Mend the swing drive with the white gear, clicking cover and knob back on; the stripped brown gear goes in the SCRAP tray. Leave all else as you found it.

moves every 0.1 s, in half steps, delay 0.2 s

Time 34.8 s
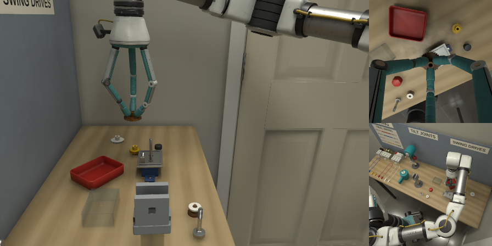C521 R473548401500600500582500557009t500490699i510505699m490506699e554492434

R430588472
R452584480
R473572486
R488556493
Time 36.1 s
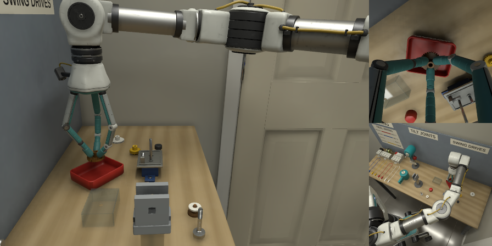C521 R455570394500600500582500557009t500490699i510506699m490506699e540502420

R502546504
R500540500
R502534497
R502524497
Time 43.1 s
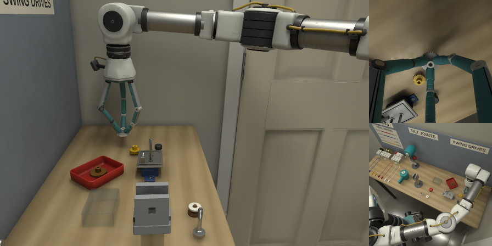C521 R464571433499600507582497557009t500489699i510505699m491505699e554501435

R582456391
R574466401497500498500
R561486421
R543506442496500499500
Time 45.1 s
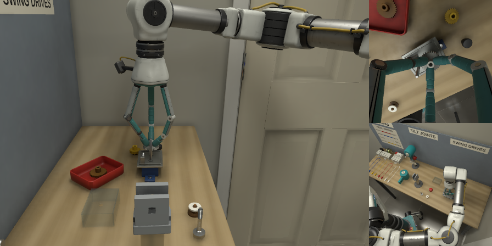C521 R485568405500600503582499558009t500489699i510506699m491505699e565501443

R502520497
R501520498i494496498m508497497
R500516497
R500510497
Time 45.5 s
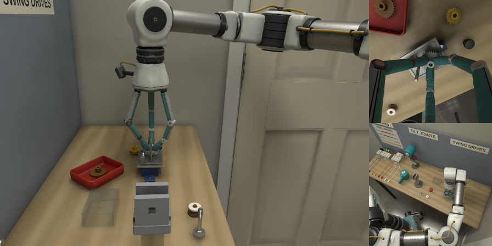C521 R485571405500600503582499558009t500489699i510505699m491505699e565503443

hold
hold
hold
Rt500504499i495497498m505497498
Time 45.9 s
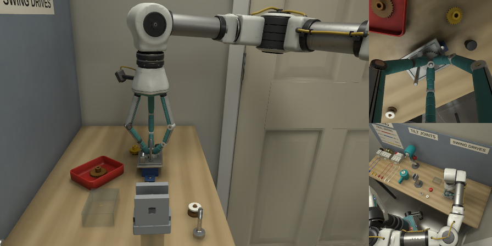C521 R485573405500600503582499558009t500489699i510505699m491505699e565504443

Rt500501499i498499499m502499499
Rt500499500i501500500m499500500
Rt500499500i501501500m499501500
Rt500498500i502501500m499501500
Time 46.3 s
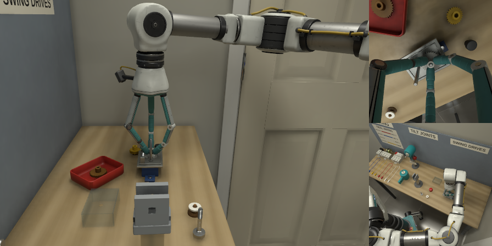C521 R485573405500600503582499558010t500488699i511505699m491506699e565504443

Rt500497500i502501500m498501500
Rt500495500i504502500m495503500
Ri503502500
Ri502502500
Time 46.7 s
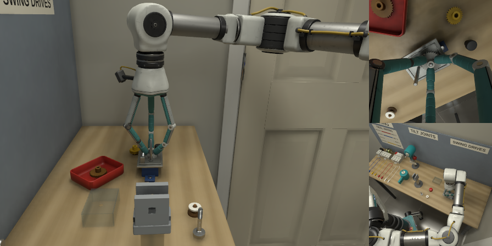C521 R485573405500600503582499558017t500484699i514507699m488507699e565504443

Rt500499501
Rm499500500
R501488498
R501476498
R499452502
R493432505
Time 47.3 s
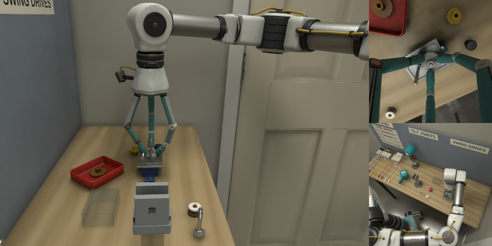C521 R485573405500600503582499558023t500482700i516509699m484509699e565504443

R481422523
R469430542498500499500
R452460567497500500500
R444496580
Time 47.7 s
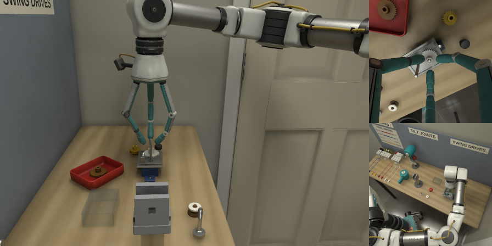C521 R485564406500600503582499558023t500482700i516509699m484509699e564500443

R443524578497500500500
R452542567
R468546546
R482544526499500502500
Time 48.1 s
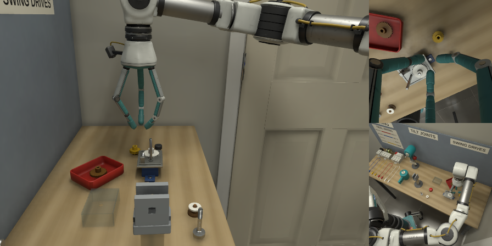C521 R476561417500600501582499558023t500482700i516509699m484509699e562498441

R491530511
hold
R500504500500500500500
hold
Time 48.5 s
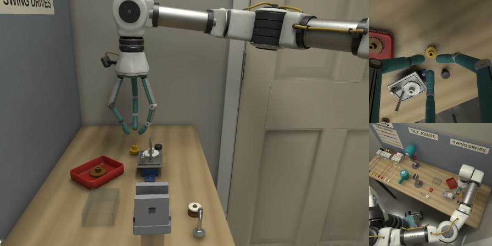C521 R472568423500600500582500558023t500482700i516509699m484509699e560502440

hold
hold
R501514496
R501530496
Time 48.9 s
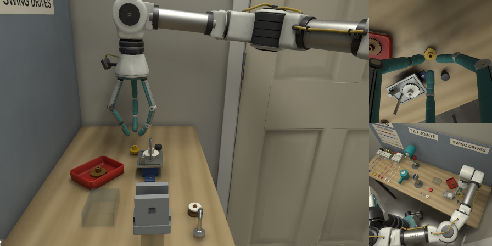C521 R472569424500600500582500558023t500482700i516509699m484509699e560502440

R501544496
R501546498
R501540498
R501534498
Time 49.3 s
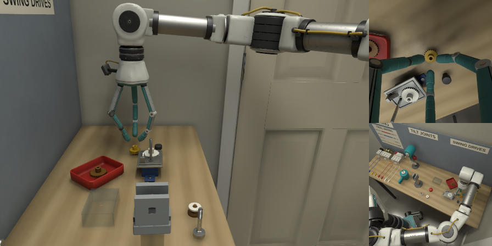C521 R472575423500600500582500558023t500482700i516509699m484509699e560505440

R500524497
R501516496
R501508496
R502504497
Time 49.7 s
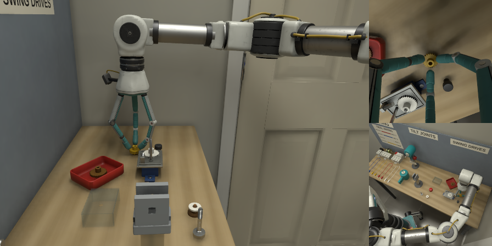C521 R472579424500600500582500558023t500482700i516509699m484509699e560507440

hold
Rt500504500i498499500m503499500
Rt500506500i496498500m504498500
Rt500506500m504498500
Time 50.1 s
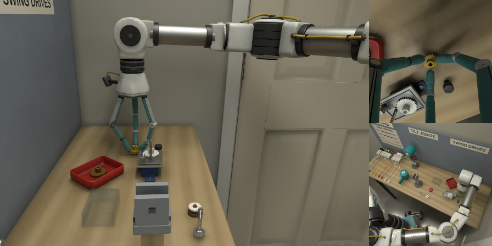C521 R472580424500600500582500558023t500482700i516509699m484509699e560507440

Rt500506500i496498500m504497500
Rt500506500i496498500m504497500
Rt500506500i496498500m504498500
Rt500503499i498498499m503498499
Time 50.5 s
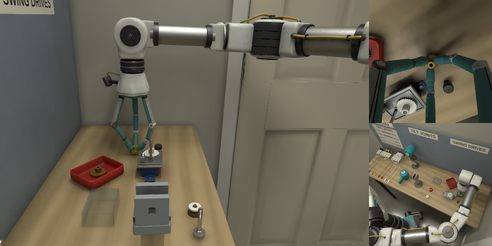C521 R472580424500600500582500558011t500490700i511507700m489506700e560508440

Rt500506497i493495497m509495496
Ri492495496m509494496
hold
hold
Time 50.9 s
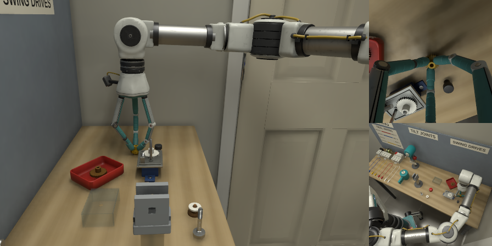C521 R472580424500600500582500558009t500492700i510506699m490506700e560508440

R500490497i493497498m508495497
R501478496
R506456487
R512434472
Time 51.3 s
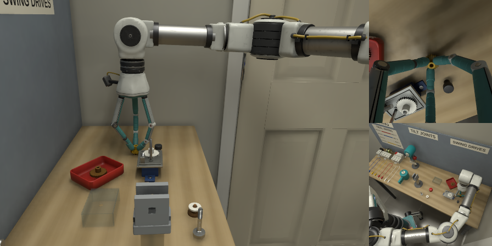C521 R472580424500600500582500558008t500492699i510506699m490506700e560507440

R526414449
R536404426498500499500
R546400411
R548402405
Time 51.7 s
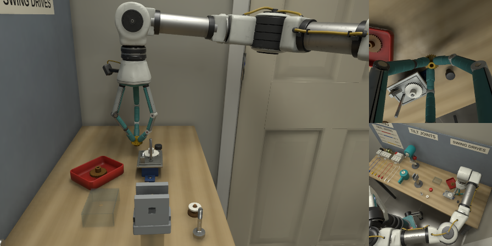C521 R475568418500600500582500557008t500492699i510506699m490506700e561502441

R547412409500500497500e500458497
R541426420e502462497
R533456437498500496500
R526484452
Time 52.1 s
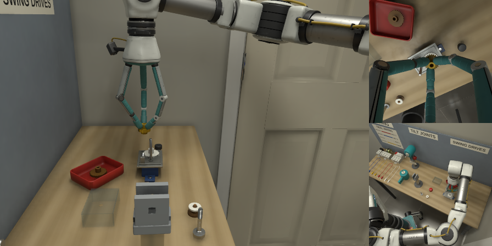C521 R481556406500600499582500558008t500492699i510506699m490506700e562497441

R517504470
R508512483
hold
R501504496
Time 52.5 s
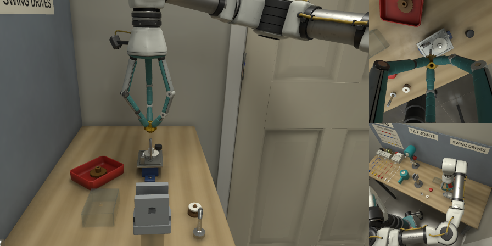C521 R485553398502600499582499557008t500492699i510506699m490506700e562495441

hold
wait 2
R500506497
R500512497
R500516497
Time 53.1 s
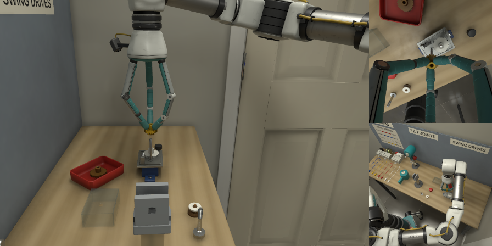C521 R485554398502600498582499557008t500492699i510506699m490506700e562495441

R500516497
R501514498
R501514498t500505498i492497497
R501514498
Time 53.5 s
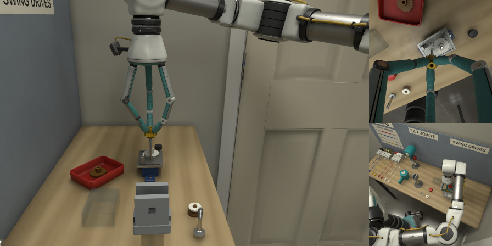C521 R485556398502600498582499557008t500492699i510506699m490506700e562496441

R500518497
R501528496
R501538496
R501544496
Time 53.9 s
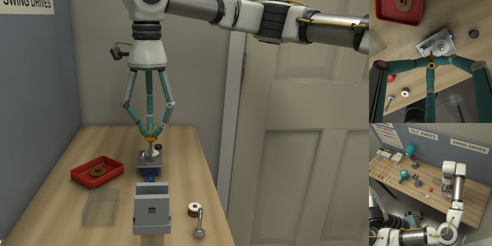C521 R485559398502600498582499558008t500492699i510506699m489506700e562498441

R501546498
R501540498m509496496
R501534498
R501524498
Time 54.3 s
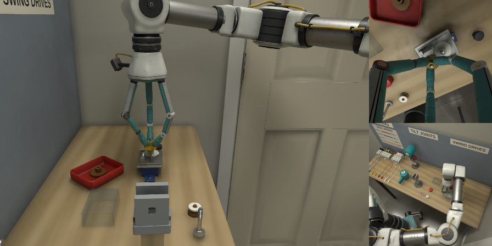C521 R485566398502600498582499557008t500492699i510506699m489506700e562502441

R500516497
R501508496
hold
hold
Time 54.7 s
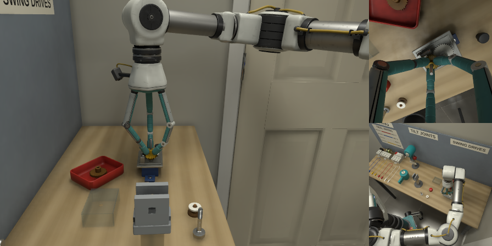C521 R485570398502600498582499557008t500492699i510506699m489506699e562503441

hold
Rt500503499i494498498m507496498
Rt500501499i498499499m502499499
Rt500499500i501500500m499500500
Rt500499500i501501500m499501500
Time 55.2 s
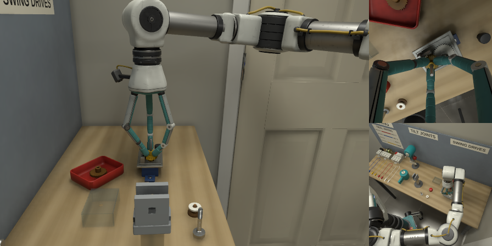C521 R485571398502600498582499557009t500491699i510506699m489506699e562504441

Rt500498500i502501500m498501500
Rt500498500i502502500m498501500
Rt500493500i505503500m495503500
Rt500493500i505503500m497502500
Ri503501500
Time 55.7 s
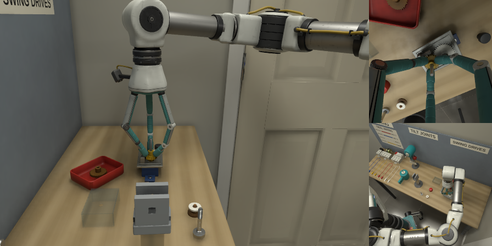C521 R485571398502600498582499557015t500488699i512508699m487508699e562504441

Rt500493501
Rt500493502i501500501
R500490497t500492502
R498478496
R497454495t500494502
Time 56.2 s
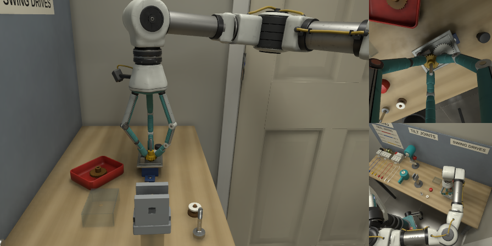C521 R486570398502600498582499557023t500483699i516509699m484509699e562503442

R497430490t500498500i503502500m497502500
R490412477502500501500t500498499i505503500m495503500
R481408459t500501499i503501500m497501500
R467428435502502501500t500496500i505503500m494503500
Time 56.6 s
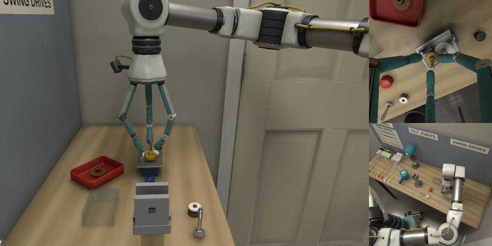C521 R485562397502600498582500557031t500477700i519511700m481511699e561499441

R455456413t500498500i503501500m497501500
R447496399t500492500i507504500m493504500
R444524394502500501500t500498500i502501500m499501500
R447546396t500494500i505503500m495503500
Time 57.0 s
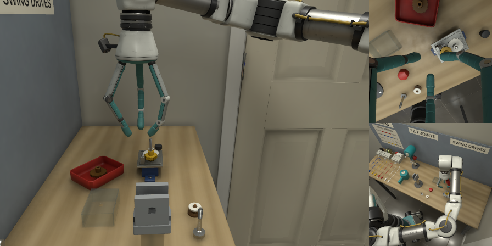C521 R480554388501600499582500557040t500474700i523513700m477513699e556495436

R449556403t500498500i502501500m498501500
R457556417500502503500t500492500i506504500m493504500
R465550431t500489500i510506500m490506500
R472544445t500488500i511506500m489506500
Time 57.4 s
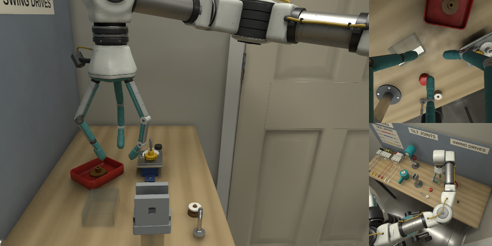C521 R472560373501600499582499557051t500468700i528516700m472516700e545497425

R478536454502500501500i507504500m493504500
R485524468502500501500
hold
hold
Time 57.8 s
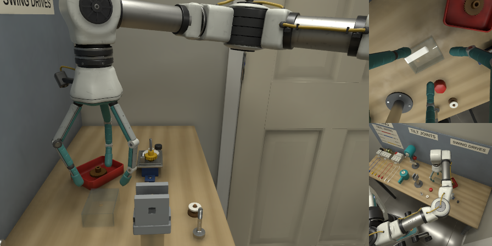C521 R467568364501600500583500556076t500455700i539522700m461522700e538501416

hold
hold
R501514498
R501530498
R501544498
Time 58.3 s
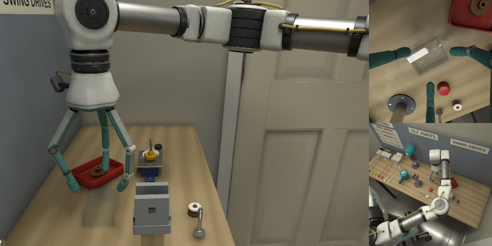C521 R466569363500600500583500556076t500455700i539522700m461522700e538501416

R501548498
R501542496
R501534496
R501524496
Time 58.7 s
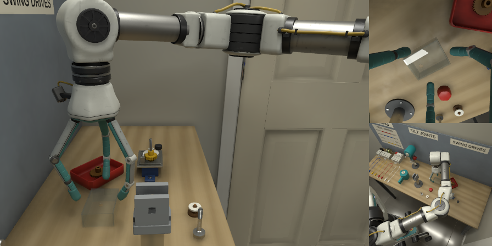C521 R466575363500600500583500556076t500455700i539522700m461522700e538505416

R501516498
R501510498
hold
hold
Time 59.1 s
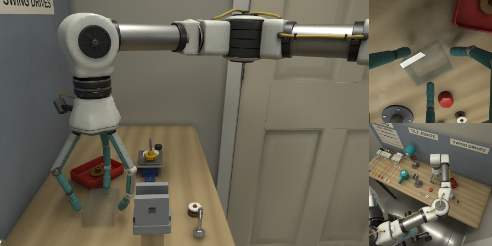C521 R467579363500600500583500556076t500455700i539522700m461522700e538507416

Rt500503500i497499500m503499500
R500498497t500505500i495498500m504498500
Rt500505500m504497500
Rt500505500i496497500m504497500
